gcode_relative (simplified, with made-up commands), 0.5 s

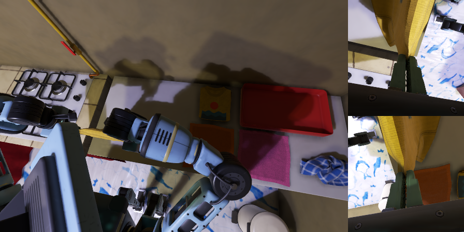R 401 -154 311, 3 -1 -100, 100 0 3, 4. L 401 142 312, 2 1 -100, -100 0 -2, 4. Base. Camera 302 -351 898, 33 16 -93, 17 -98 -11

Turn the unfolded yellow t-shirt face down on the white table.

T1 G91 G1 X-11.2 Y-0.3 Z66.3 A-0.1 B-0.6 C0.1 S4.6
T2 G91 G1 X-12.1 Y-0.6 Z66.3 A0.2 B-0.4 C0.5 S3.8
